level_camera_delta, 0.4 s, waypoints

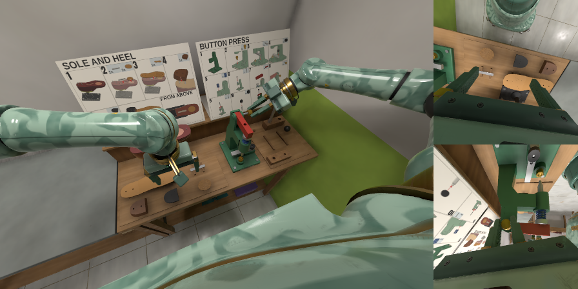R 137 374 425, -76 64 -10, 34 26 -90, 20. L -121 420 189, 0 100 0, -94 0 -35, 110. Base. Camera 602, 0 81 59, 100 0 0

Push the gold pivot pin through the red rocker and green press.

R490500496500500500491 L500500500 B500500500
